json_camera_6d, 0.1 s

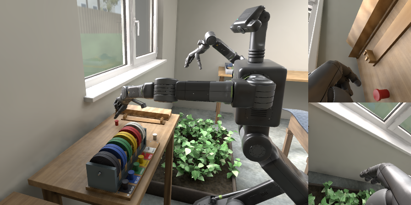R 274 -252 1435, -1 95 33, -75 -22 62, 96, tips 15 -12 123, 21 106 124, 4 106 125, -13 107 122, -28 104 102. L -219 72 1201, -57 77 29, -3 33 -94, 31, tips 15 -15 125, 15 -78 125, 7 -44 74, -10 -40 66, -21 -40 59. Base. Camera 534, 1 -94 -33
{"right": {"position": [0.274, -0.252, 1.435], "rotation": [-0.658, 0.240, -0.714, -0.753, -0.220, 0.620], "gripper": 0.096, "thumb": [0.015, -0.012, 0.123], "index": [0.021, 0.106, 0.124], "middle": [0.004, 0.106, 0.125], "ring": [-0.013, 0.107, 0.122], "little": [-0.028, 0.104, 0.102]}, "left": {"position": [-0.219, 0.072, 1.201], "rotation": [0.823, 0.546, 0.159, -0.035, 0.328, -0.944], "gripper": 0.031, "thumb": [0.015, -0.015, 0.125], "index": [0.015, -0.078, 0.125], "middle": [0.007, -0.044, 0.074], "ring": [-0.010, -0.040, 0.066], "little": [-0.021, -0.040, 0.059]}, "base": [0.000, 0.000, 0.000]}

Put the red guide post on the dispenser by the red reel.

{"right": {"position": [0.274, -0.252, 1.435], "rotation": [-0.658, 0.240, -0.714, -0.753, -0.222, 0.620], "gripper": 0.096, "thumb": [0.015, -0.012, 0.123], "index": [0.021, 0.106, 0.124], "middle": [0.004, 0.106, 0.125], "ring": [-0.013, 0.107, 0.122], "little": [-0.028, 0.104, 0.102]}, "left": {"position": [-0.219, 0.077, 1.203], "rotation": [0.823, 0.545, 0.160, -0.034, 0.328, -0.944], "gripper": 0.030, "thumb": [0.015, -0.017, 0.125], "index": [0.015, -0.077, 0.125], "middle": [0.007, -0.044, 0.074], "ring": [-0.010, -0.040, 0.066], "little": [-0.021, -0.040, 0.059]}, "base": [0.000, 0.000, 0.000]}
